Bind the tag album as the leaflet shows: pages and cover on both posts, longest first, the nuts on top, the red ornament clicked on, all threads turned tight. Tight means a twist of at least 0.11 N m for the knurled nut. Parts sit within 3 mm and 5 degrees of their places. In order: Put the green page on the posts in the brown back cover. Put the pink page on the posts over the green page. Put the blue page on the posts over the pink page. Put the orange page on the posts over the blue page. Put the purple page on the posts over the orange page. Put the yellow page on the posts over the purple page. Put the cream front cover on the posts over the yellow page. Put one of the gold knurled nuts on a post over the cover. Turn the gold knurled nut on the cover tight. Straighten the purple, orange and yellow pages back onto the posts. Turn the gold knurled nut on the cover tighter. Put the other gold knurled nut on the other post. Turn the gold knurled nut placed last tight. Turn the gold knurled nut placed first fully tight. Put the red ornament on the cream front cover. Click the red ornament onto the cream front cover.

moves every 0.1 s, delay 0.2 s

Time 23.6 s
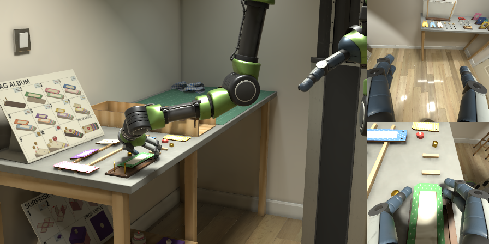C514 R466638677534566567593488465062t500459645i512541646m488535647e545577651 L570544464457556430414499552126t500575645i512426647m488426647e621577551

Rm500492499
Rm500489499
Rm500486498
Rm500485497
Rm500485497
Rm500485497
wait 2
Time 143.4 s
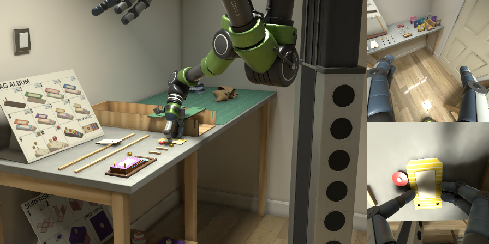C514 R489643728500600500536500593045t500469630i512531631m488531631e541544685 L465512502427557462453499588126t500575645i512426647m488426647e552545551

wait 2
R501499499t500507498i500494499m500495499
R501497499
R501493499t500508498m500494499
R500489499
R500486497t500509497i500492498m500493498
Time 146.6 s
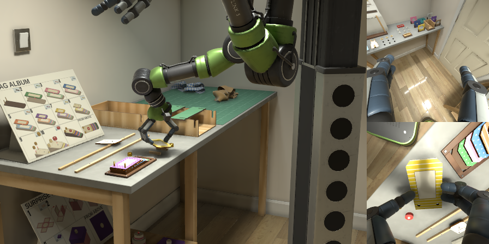C514 R475632685493600497421493440045t500469629i512531631m488531631e546546672 L465512502427556462453499588126t500575645i512426647m488426647e552545551

R482493468500440500500
R482494467499440500500
R483494467500441500500
R483495466500441500500
R483496466501441500500
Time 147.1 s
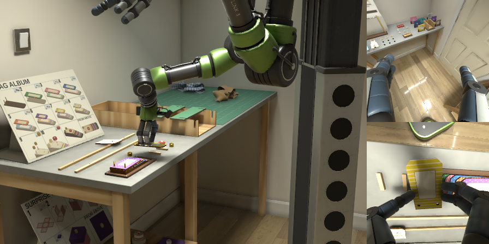C514 R468630673498600493482492402045t500469629i512531631m488531631e547546671 L465512502427557462453499588126t500575645i512426647m488426647e552545551

R483497466501441501500
R483498466502441502500
R483499466503442503500
R485500469503447504500
R488501473503455504500
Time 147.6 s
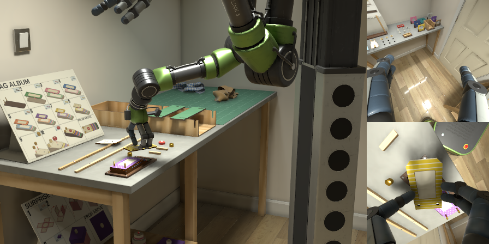C514 R461629660504600495560494420045t500469629i512531631m488531631e549546671 L465512502427557462453499588126t500575645i512426647m488426647e552545551

R491502479502469504500
R493504483501482503500
R496504489
R497503493
hold
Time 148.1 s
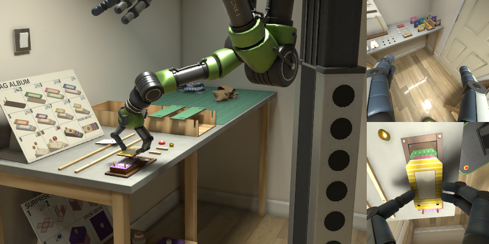C514 R457630650501600500591500458045t500469629i512531631m488531631e549546671 L465512502427556462453499588126t500575645i512426647m488426647e552545551

hold
R501500500
Ri500487495
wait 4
R501500501500499500500
hold
hold
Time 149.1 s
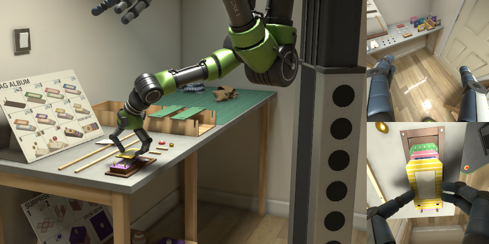C514 R456631649500600500591500459045t500469629i512531631m488531631e548546670 L465512502427557462453499588126t500575645i512426647m488426647e552545551

R497500492
R493501483
R491501478
R492502479
R494501485
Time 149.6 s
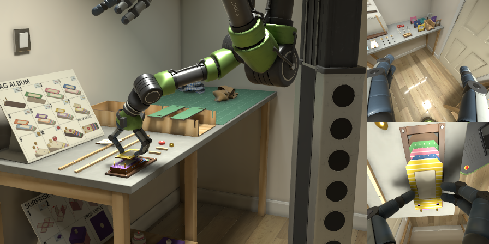C514 R455631647500600500592500460045t500469629i512531631m488531631e547546670 L465512502427556462453499588126t500575645i512426647m488426647e552545551

R496501490499500500500
hold
R500501498
R501503500
R501504501
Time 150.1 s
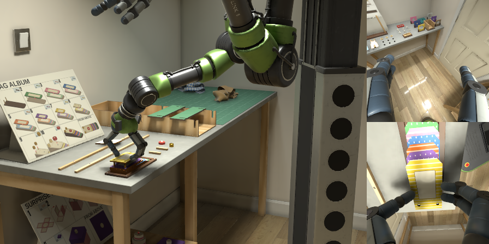C514 R452632641500600500592500460045t500469629i512531631m488531631e542545667 L465512502427557462453499588126t500575645i512426647m488426647e552545551

R501505501
R501505501
hold
hold
hold
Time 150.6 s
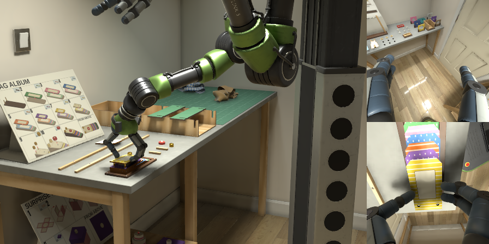C514 R452633641500600499592500460045t500469629i512531631m488531631e542545667 L465512502427556462453499588126t500575645i512426647m488426647e552545551

R501500500
hold
hold
R501504501
R501507501
hold
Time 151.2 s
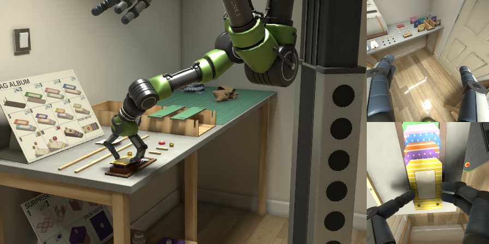C514 R452634640500600499592500460045t500469629i512531631m488531631e541545667 L465512502427556462453499588126t500575645i512426647m488426647e552545551

R501505500t500513496i500493498m500486495
R501502500
hold
Rt500514495i500499500m500483494
hold
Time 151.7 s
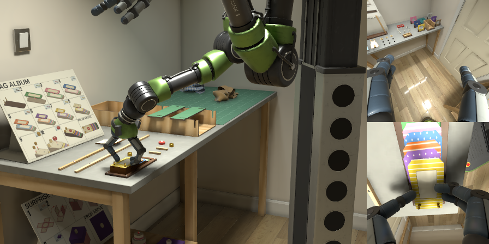C514 R452636641500600500592500460038t500471629i512519627m488532631e540545667 L465512502427557462453499588126t500575645i512426647m488426647e552545551

Rt500510496m500487496
Rt500504499m500495499
Rt500499500i500501500m500501501
Rt500498500i500503500m500502503
Rt500496501i500505500m500503505
Rt500495503i500506500m500505507
Rt500493508i500512508m500507510
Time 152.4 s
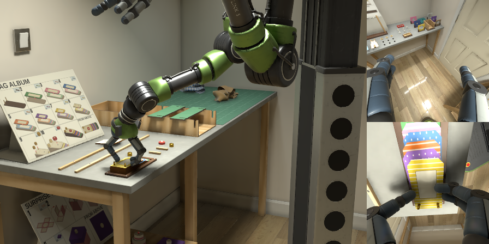C514 R452636640500600499592500460040t500469629i512519627m488534633e540545667 L465512502427557462453499588126t500575645i512426647m488426647e552545551

Rt500489511i500514511m500504505
R501500501t500490509m500500499
Rt500495505i500511508
Rt500501499i500512506
Rt500504497i500515506
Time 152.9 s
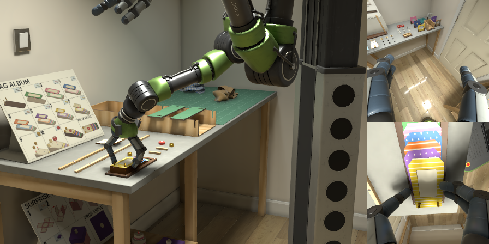C514 R452635640500600500592500460059t500457640i512528633m488539640e540545667 L465512502427556462453499588126t500575645i512426647m488426647e552545551

Ri500517507
R502503501i500519507
R502502501i500520506
R503501501i500520506
R503500501i500518505
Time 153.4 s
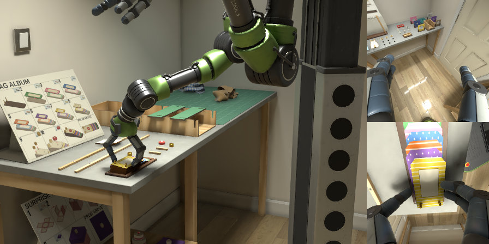C514 R452635640501600499592499460057t500461638i512532637m488538638e540545666 L465512502427556462453499588126t500575645i512426647m488426647e552545551

R500492500i500499500
R501488500i500490497
R501490501i500488497
hold
hold
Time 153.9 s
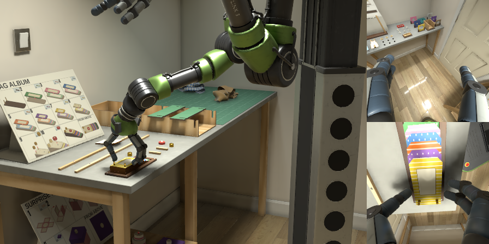C514 R452633640500600499592499460063t500461638i512543640m488538638e541545667 L465512502427557462453499588126t500575645i512426647m488426647e552545551

hold
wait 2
Rt500503506i500495504m500494504
hold
Rt500501506i500496504m500495504
Rt500496503i500501503m500501503
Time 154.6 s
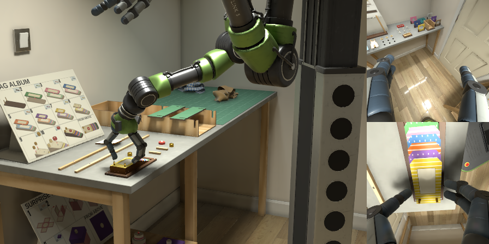C514 R452632641500600499592500460060t500461639i512538640m488538639e542545667 L465512502427557462453499588126t500575645i512426647m488426647e552545551

Rt500495502i500504503m500504503
Ri500505503m500505503
Ri500504502m500505503
Rm500504502
hold
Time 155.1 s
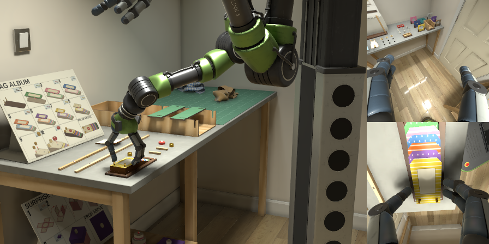C514 R452632641500600499592500460065t500458645i512540646m488539646e542545667 L465512502427557462453499588126t500575645i512426647m488426647e552545551

hold
R501492501500501500500
R500484502501503500500
R498481508502513499500
R496483515503526497500
R493486524504540495500
R491490531505551493500
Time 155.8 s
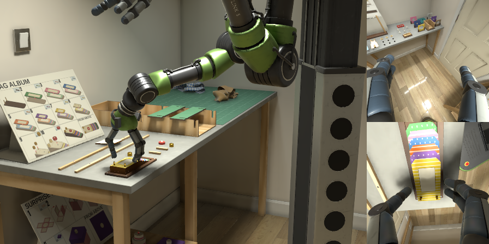C514 R452629641501600500590500456066t500458645i512541647m488541647e542545667 L465512502427556462453499588126t500575645i512426647m488426647e552545551

R489492535505557492500
R489494537504561490500
R489495538503562490500
R489496539501562489500
R490497539500562489500
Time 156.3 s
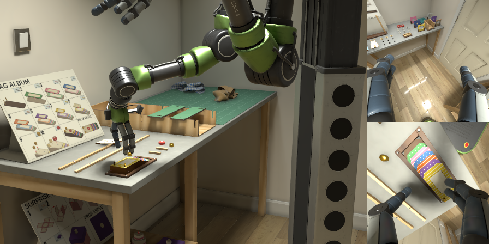C514 R449625652511599501544496410066t500458645i512541647m488541647e528543663 L465512502427557462453499588126t500575645i512426647m488426647e552545551

R490498540498562489500
R490498540496562490500
R491499540494562491500
R491499540493561492500
R492499540492561494500
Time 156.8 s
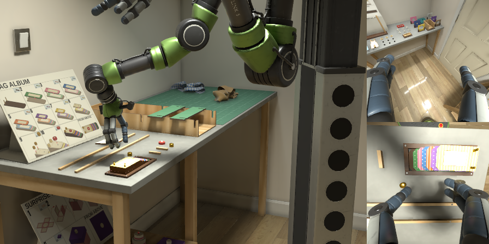C514 R444625667520597485460494408066t500458645i512541647m488541647e505534667 L465512502427556462453499588126t500575645i512426647m488426647e552545551

R493499540491561496500
R494500540490562497500
R494501539490562499500
R493501538490562501500
R494502537490561502500
